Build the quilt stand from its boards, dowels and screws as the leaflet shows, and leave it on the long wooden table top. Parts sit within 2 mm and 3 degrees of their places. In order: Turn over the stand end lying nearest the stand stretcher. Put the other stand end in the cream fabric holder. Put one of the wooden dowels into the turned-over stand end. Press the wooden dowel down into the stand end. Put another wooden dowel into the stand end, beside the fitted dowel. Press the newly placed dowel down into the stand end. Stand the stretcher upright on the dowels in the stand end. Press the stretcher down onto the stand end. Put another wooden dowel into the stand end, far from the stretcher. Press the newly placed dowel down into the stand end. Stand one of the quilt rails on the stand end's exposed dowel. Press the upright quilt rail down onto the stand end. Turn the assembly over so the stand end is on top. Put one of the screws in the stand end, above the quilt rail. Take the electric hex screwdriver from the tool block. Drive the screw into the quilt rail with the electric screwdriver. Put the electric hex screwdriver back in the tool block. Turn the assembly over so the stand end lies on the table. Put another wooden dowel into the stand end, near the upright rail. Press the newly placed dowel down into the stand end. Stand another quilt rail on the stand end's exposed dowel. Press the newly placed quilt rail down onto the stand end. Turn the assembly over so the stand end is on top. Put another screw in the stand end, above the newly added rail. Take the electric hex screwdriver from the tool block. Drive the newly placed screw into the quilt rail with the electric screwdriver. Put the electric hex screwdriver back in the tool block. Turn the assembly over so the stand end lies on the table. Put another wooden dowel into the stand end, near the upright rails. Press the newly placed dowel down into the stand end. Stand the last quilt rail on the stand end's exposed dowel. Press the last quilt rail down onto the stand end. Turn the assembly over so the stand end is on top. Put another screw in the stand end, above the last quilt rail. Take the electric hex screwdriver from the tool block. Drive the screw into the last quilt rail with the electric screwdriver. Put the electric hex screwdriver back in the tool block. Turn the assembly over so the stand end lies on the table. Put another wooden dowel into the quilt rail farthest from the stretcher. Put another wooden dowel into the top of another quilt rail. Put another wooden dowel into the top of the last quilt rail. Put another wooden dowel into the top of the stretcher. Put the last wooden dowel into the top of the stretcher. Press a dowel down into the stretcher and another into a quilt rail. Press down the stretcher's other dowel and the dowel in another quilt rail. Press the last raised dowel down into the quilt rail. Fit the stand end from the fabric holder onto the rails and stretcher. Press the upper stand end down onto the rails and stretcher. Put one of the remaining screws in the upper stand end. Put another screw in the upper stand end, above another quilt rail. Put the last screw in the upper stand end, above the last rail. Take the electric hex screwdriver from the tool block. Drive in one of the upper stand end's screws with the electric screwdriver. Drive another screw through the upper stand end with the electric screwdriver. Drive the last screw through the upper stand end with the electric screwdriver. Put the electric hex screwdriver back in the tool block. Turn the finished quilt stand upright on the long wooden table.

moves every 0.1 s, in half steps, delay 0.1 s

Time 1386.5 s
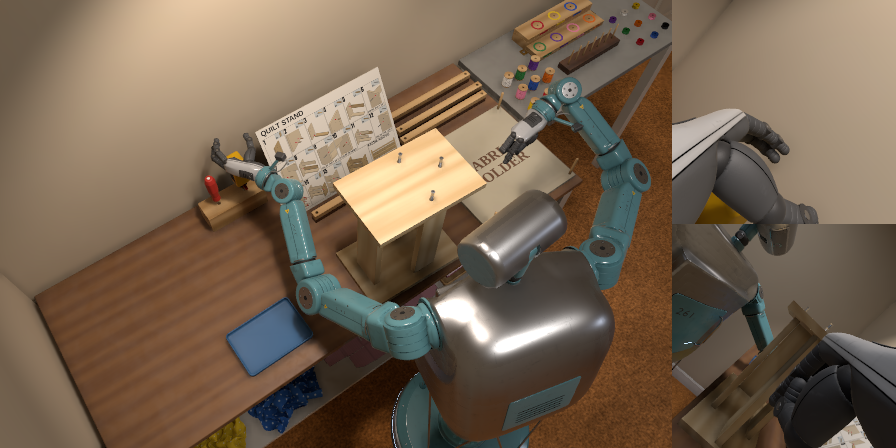C559 R610825495461587469432450446000t521544580i517548625m506544575e686829480 L426828513467500595595501533064t515492624i521413625m504413625e489856414

hold
hold
hold
L498510500
L494522497500498500500
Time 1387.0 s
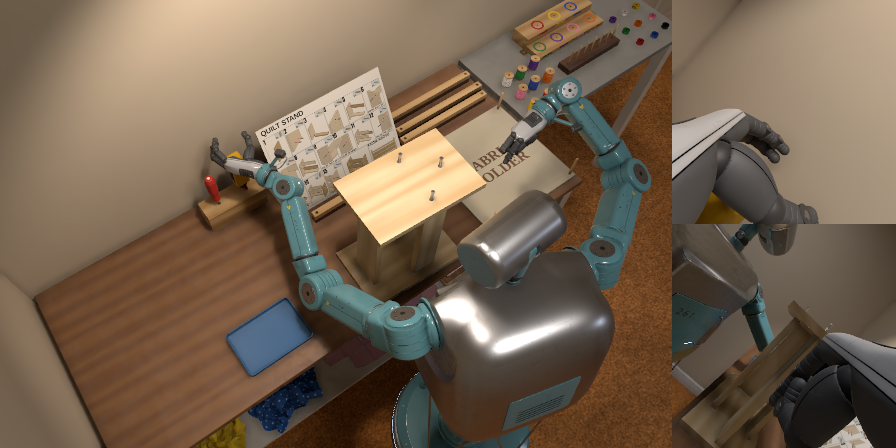C559 R610825495461587469432450446000t521544580i517548625m506544575e686829480 L426827513466500594594500534064t515492624i521413625m504413625e489856415

L494538497
L498550500
L500560502
L498564500
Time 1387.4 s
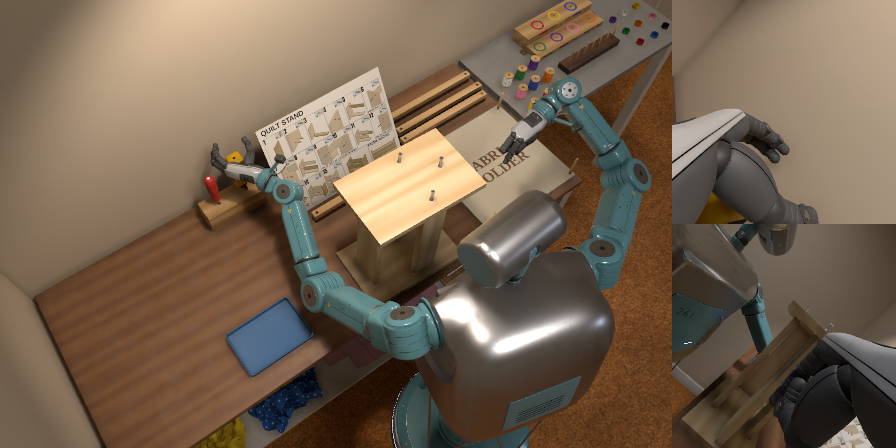C559 R610825495461587469432450446000t521544580i517548625m506544575e686829480 L425836513465500594594500535064t515492624i521413625m504413625e491860414

L498566500
L500564502
L497548510e519508512
L495530516e516496521
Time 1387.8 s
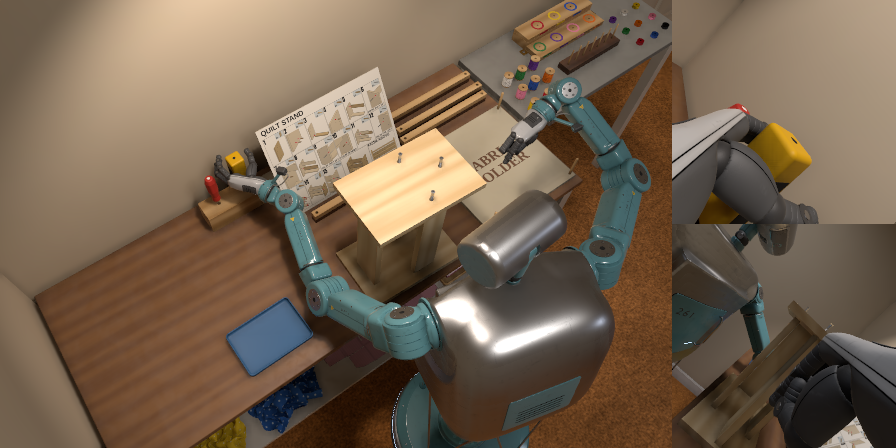C559 R610825495461587469432450446000t521544580i517548625m506544575e686829480 L425849513465500594594500535064t515492624i521413625m504413625e495863414

L494514518
L495504514
L497500508
hold
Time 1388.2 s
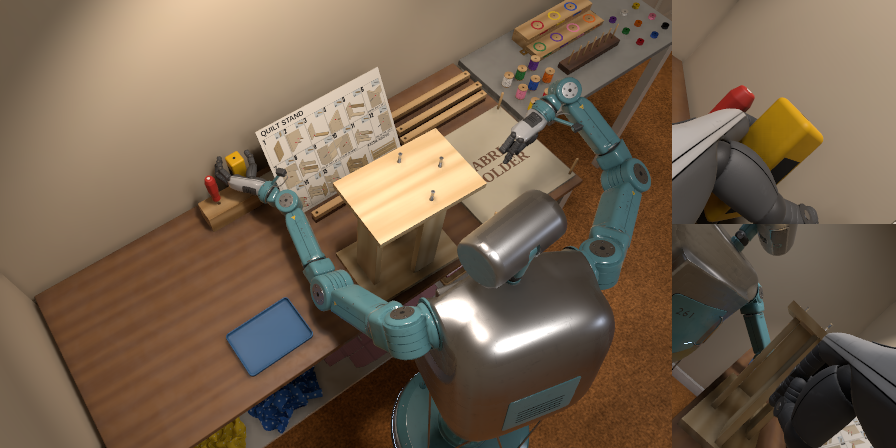C559 R610825495461587469432450446000t521544580i517548625m506544575e686829480 L424852516465500594594500535064t515492624i521413625m504413625e496861417

L500500502
hold
hold
Lt500495500i500505500m500505500
hold
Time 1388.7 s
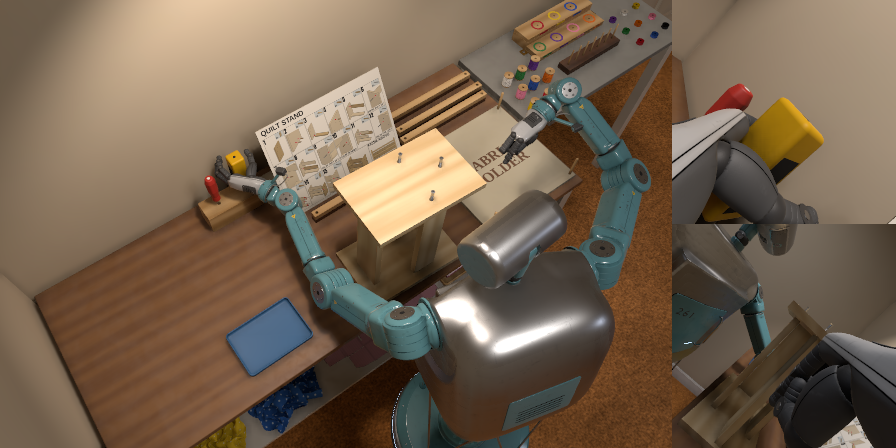C559 R610825495461587469432450446000t521544580i517548625m506544575e686829480 L424852516465500594594500535062t515492624i521414625m504414625e496860418

Lt500495500i500505500m500505500
Lt500496500i500505500m500505500
Lt500496500i500505500m500505500
Lt500501500i500505500m500505500
